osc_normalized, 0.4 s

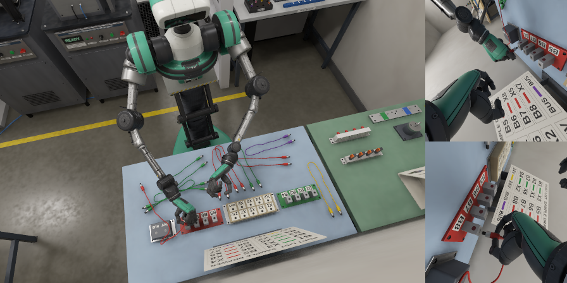R 723 -259 936, 80 -38 -47, 44 90 3, 3, tips 18 34 106, 19 58 109, 7 45 63, -10 43 56, -22 42 51. L 684 -71 1054, 98 -11 -17, 12 99 1, 14, tips 17 -27 106, 17 -68 107, 6 -43 74, -10 -40 66, -22 -39 60. Base. Camera 912 -164 2021, -45 14 -88, 34 94 -3

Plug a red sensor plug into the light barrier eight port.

[0.004, -0.001, -0.050, 0.018, -0.016, 0.000, 1.00, 0.000, 0.000, 0.000, 0.000, 0.000, 0.000, 0.000, 0.000, 0.000, 0.000, 0.000, 0.000, 0.000, 0.000, 0.000, 0.000, 0.000, 0.000, 0.000, 0.000, 0.000, 0.71, 0.000, 0.000, 0.000, 0.000, 0.000, 0.000, 0.000, 0.000, 0.000, 0.000, 0.000, 0.000, 0.000, 0.000, 0.000, 0.000, 0.000, 0.000]
